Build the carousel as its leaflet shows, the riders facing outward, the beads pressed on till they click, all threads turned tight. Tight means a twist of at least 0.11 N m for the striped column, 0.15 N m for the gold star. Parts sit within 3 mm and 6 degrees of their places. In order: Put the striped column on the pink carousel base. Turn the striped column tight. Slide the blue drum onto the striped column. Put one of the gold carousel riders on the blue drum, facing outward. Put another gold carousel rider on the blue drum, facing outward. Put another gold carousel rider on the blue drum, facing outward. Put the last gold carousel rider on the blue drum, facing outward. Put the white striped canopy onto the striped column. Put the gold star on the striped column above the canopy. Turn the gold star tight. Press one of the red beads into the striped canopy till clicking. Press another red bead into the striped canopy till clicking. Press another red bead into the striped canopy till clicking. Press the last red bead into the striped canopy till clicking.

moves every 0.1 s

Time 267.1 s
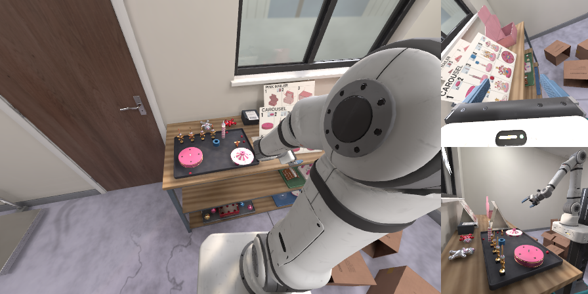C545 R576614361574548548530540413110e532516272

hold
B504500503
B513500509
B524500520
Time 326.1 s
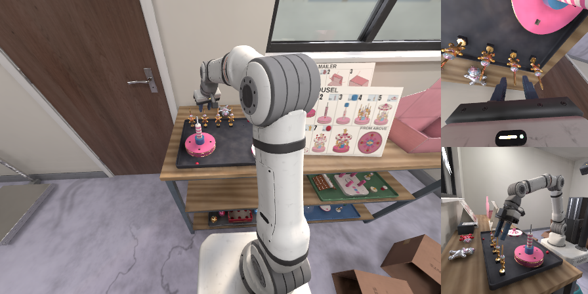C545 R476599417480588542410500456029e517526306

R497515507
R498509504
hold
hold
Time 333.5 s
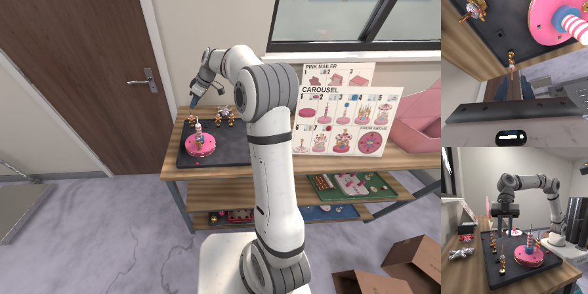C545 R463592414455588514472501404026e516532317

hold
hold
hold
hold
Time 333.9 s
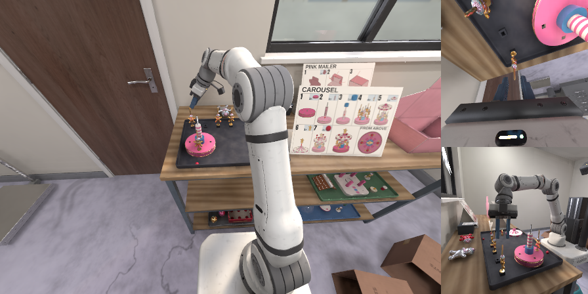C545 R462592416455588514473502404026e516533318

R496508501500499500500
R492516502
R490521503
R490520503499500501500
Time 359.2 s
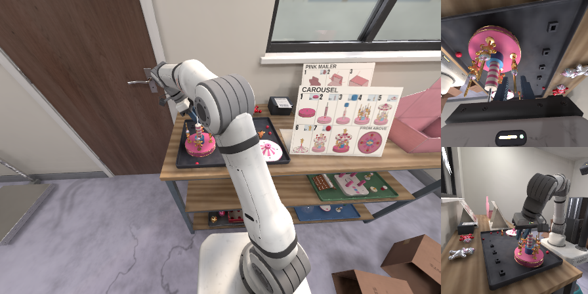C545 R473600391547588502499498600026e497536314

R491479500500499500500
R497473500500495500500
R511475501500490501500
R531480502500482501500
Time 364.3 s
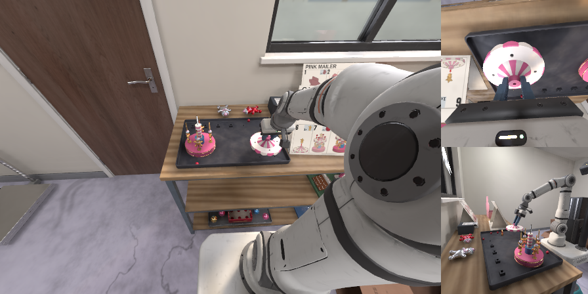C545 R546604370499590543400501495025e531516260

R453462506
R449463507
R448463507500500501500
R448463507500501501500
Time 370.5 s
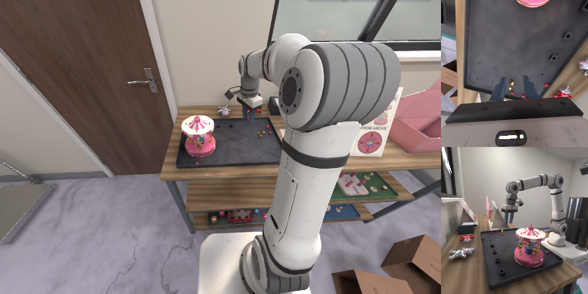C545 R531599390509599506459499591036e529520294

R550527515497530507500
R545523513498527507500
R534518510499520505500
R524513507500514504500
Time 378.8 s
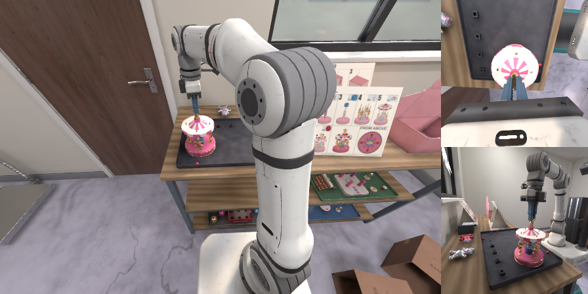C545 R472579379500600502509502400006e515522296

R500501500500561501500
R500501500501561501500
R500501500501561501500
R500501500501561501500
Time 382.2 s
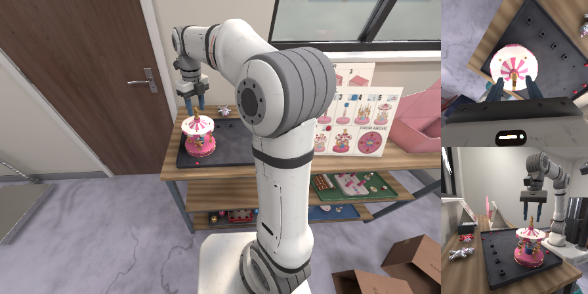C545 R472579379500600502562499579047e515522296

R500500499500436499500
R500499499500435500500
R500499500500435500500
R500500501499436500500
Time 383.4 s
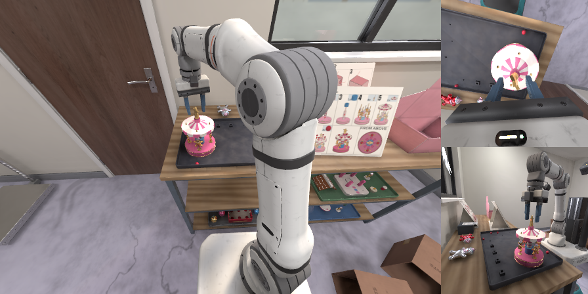C545 R472579379500600502410501456047e515522295

R500500500499435499500
R500500500500435499500
R500500500500436500500
R501499500500436500500
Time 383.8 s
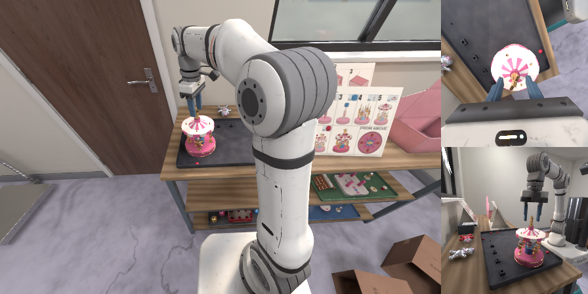C545 R472579379500600502478502402047e515522295

R500499500500435499500
R500500500500435499500
R500500499500435499500
R500500500499436499500
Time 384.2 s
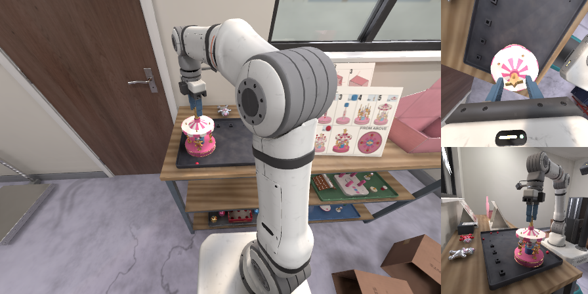C545 R472579379500600502563502423047e515522295

R500500500499436499500
R500500500500435500500
R500500500500435500500
R500499499500449500500
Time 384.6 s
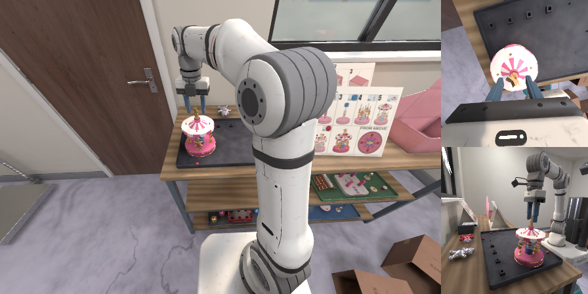C545 R472579379500600502600500501047e515522296

R500500500500473500500
R500500500500492500500
hold
hold
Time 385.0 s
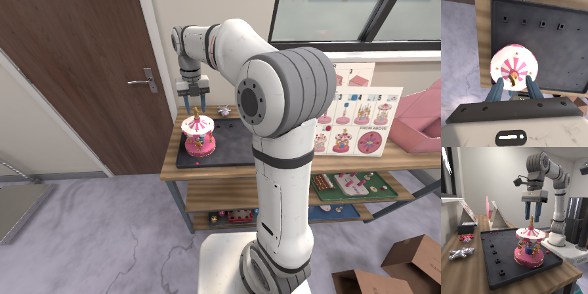C545 R472579379500600502597499525047e515522296

R500500500500500500460
R500500499500500500460
R500500500500500500460
R500499500500500500462
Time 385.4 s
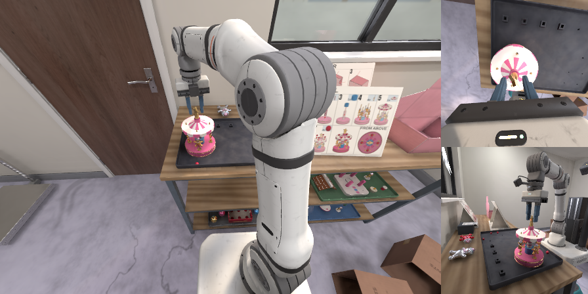C545 R472579379500600502597499525029e515522296

hold
hold
hold
hold
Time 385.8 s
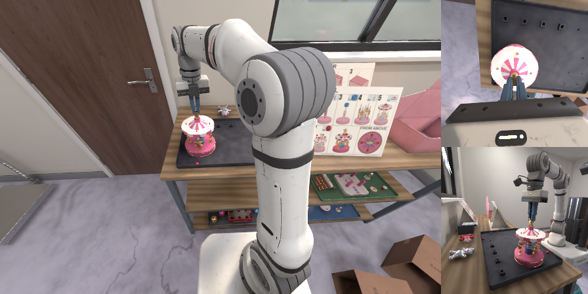C545 R472579379500600502597500525007e515522296

R501500500500504500500
R501500500500525500500
R501500500500548500500
R501500500500562500500
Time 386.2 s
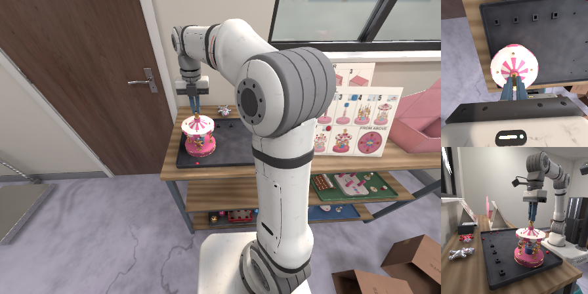C545 R472579379500600502600500493006e515522296

R501500500500564500500
R501500500501565500500
R501500500501565500500
R501500500501565500500
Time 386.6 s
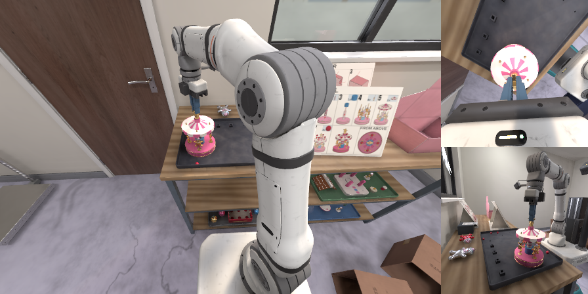C545 R472579379500600502557502418006e515522296

R501500500501565501500
R501500500501565501500
R501501500500564500500
R500501500500564500500
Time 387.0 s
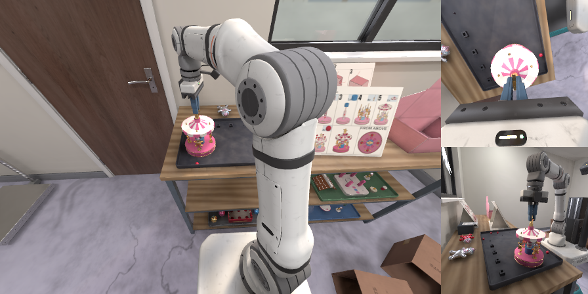C545 R472579379500600502471502404006e515522296

R501501500501565501500
R501501500501565501500
R501501500501565501500
R501501500500564500500
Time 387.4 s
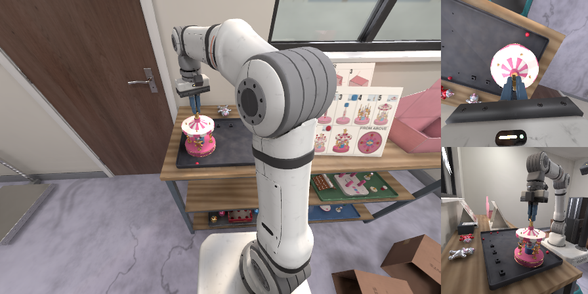C545 R472579379500600502407501463006e515522296

R501501500501564500500
R501501500501565500500
R501501500501565500500
R501501500501565500500
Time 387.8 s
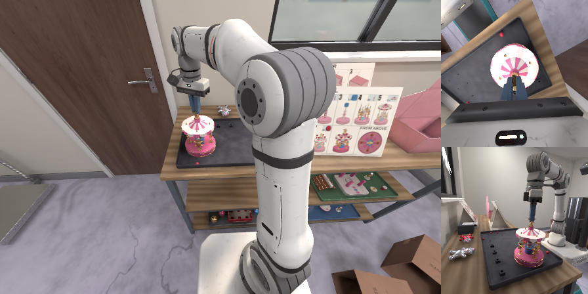C545 R472579379500600502413499550006e515522296

R501501500501565500500
R501501500501565500500
R501501500500564500500
R501501500500564500500
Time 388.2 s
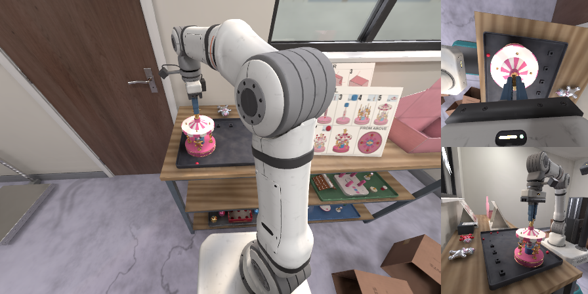C545 R472579379500600502485498599006e515522296

R501501500501565500500
R501501500501565500500
R501501500501561500500
R501501500501540500500
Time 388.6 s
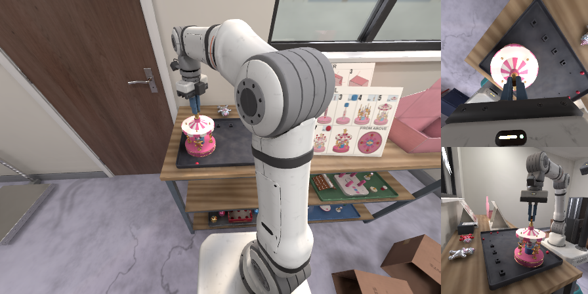C545 R472579379500600501567499574006e515522296

hold
hold
R501501500500500500500
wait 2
R501501500501499500540
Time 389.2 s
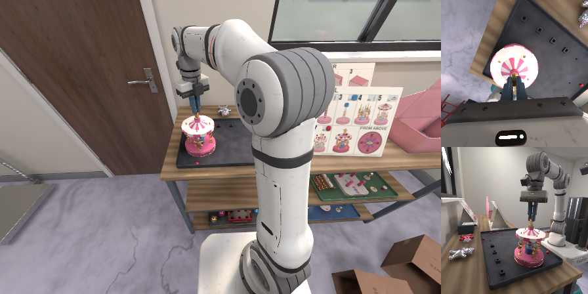C545 R472579379500600501577499563006e515522296

R501501500500499500540
R501501500500500500540
R501501500500500500540
R500499499501500500532
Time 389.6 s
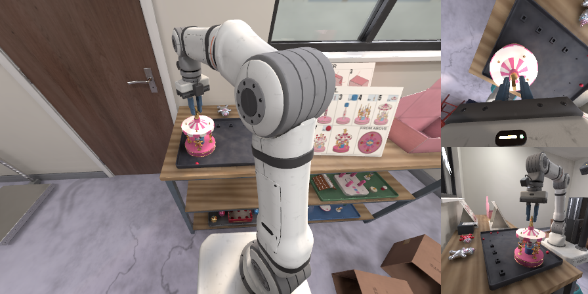C545 R472580379500600501578499563021e515522296

hold
hold
hold
R500500500500486500500
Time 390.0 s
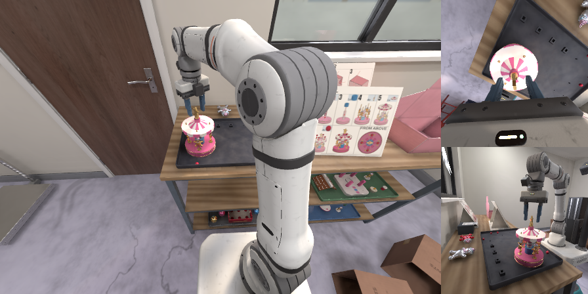C545 R472580379500600502577499563048e515522295

R500500500500462500500
R500500500499443500500
R500500500499437499500
R500500501500436499500
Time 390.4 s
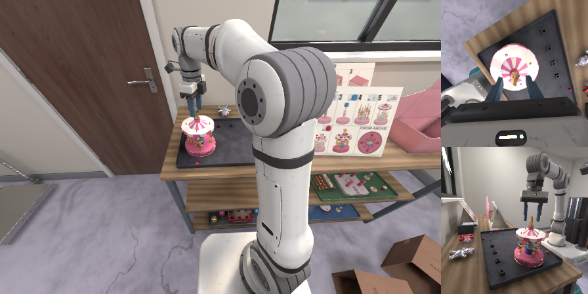C545 R472580379500600502522498597048e515522296

R500500500500435500500
R500499500500435500500
R500500500500435499500
R500500500500436499500
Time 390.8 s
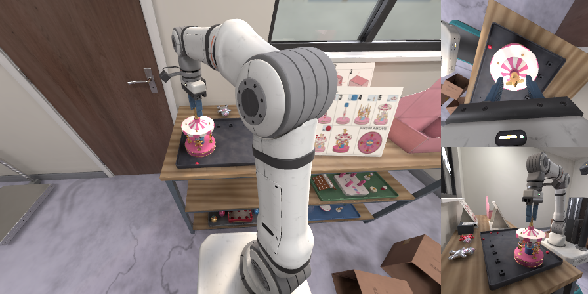C545 R472580379500600502437498578048e515522295

R500500500499436499500
R500499500499435499500
R500500500500435500500
R500500499500435500500
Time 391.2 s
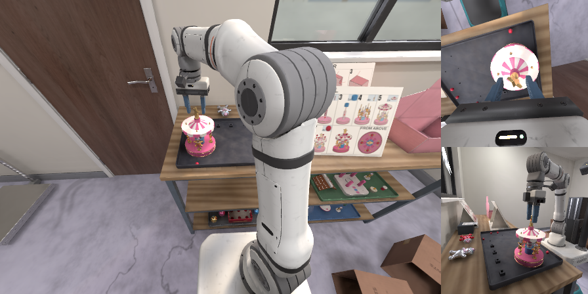C545 R472580379500600502400500499048e515522295

R500500500500436499500
R499500500500436499500
R500500500499435499500
R501499500499435499500
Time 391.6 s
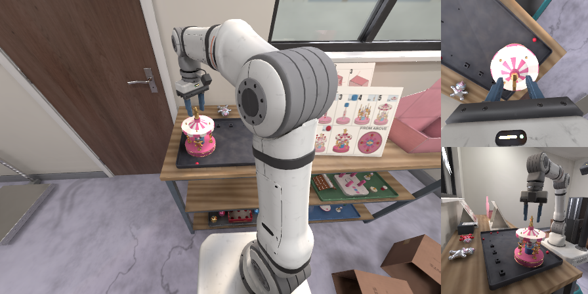C545 R472580379500600502430502429048e515522295

R500500500500435499500
R500500500500436500500
R500500499500436500500
R500500500500436500500
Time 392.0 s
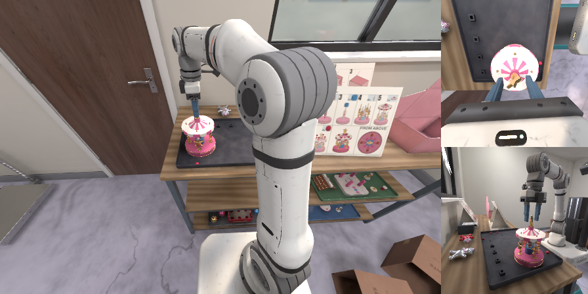C545 R472580379500600502523502403048e515522296

R500500500500435499500
R500499500500435499500
R500500500500435499500
R500500500500436500500
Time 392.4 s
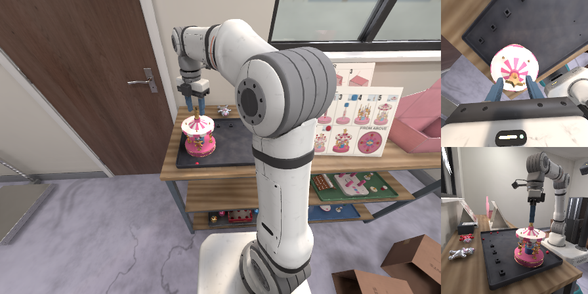C545 R472580379500600502591501458048e515522296

R500500500500436500500
R500499500500449499500
R500500500500472499500
hold
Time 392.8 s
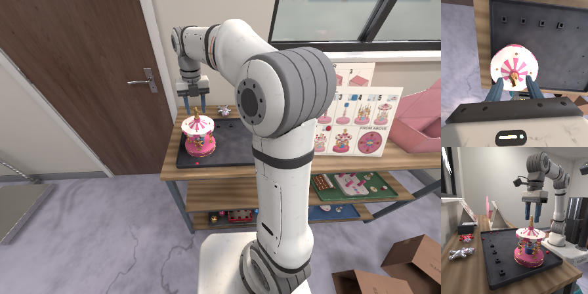C545 R472580379500600502597499524048e515522296

hold
hold
R500499499500500500460
R500499499500500500460
R500500500500500500460
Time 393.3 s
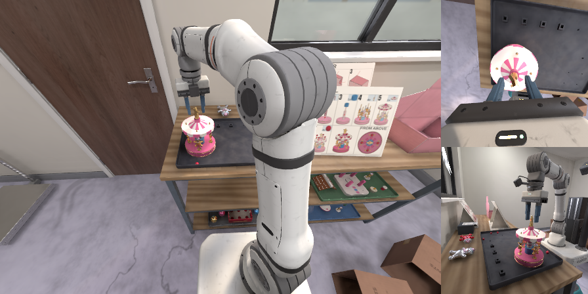C545 R472580379500600502597499525039e515522295

R500500500500500500461
hold
hold
hold
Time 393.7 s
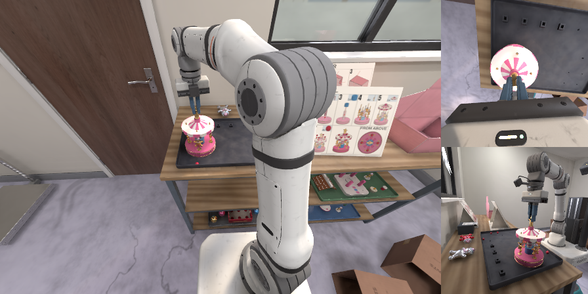C545 R472580379500600502597499525007e515522296

hold
R501500500500505500500
R501500500500525500500
R500500500500548500500
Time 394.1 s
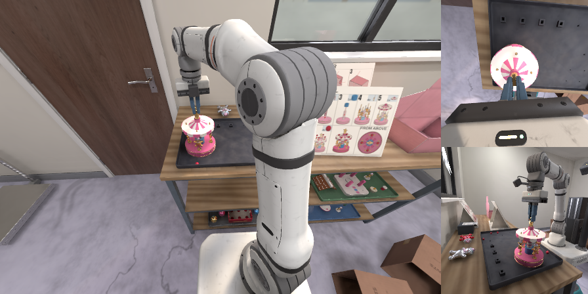C545 R472580379500600502599500513006e515522296

R500500500500562500500
R501500500500565501500
R501500500501565501500
R501500500501564500500
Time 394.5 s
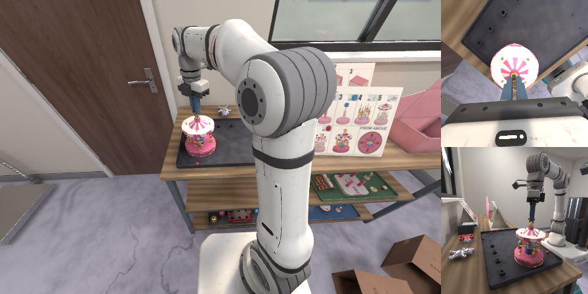C545 R472580379500600502574502432006e515522295

R501500500500564500500
R501500500500565500500
R501500500501565500500
R501500500501565500500
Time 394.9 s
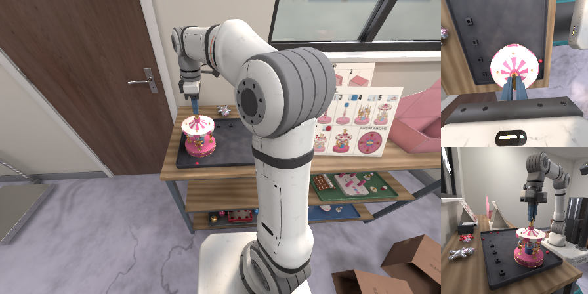C545 R472580379500600502493502400006e515522296

R501500500501565501500
R501500500501565501500
R501500500501564501500
R501500500501564500500
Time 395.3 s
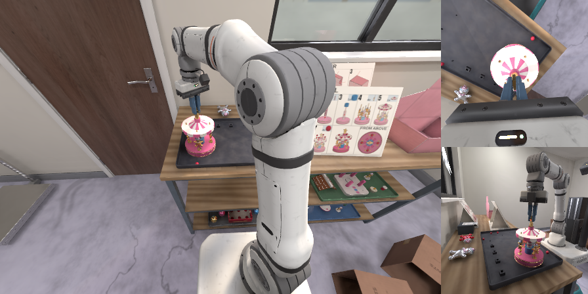C545 R472580379500600502418501443007e515522296

R501500500501565500500
R501500499501565500500
R501500499501565500500
R501500499501565500500
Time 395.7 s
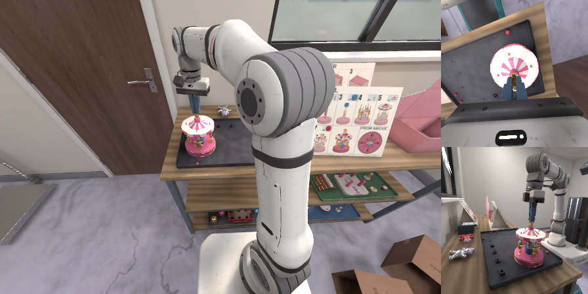C545 R472580379500600501404500529006e515522296

R501500500501565500500
R500500499501564500500
R500500499501564500500
R500500500501565500500
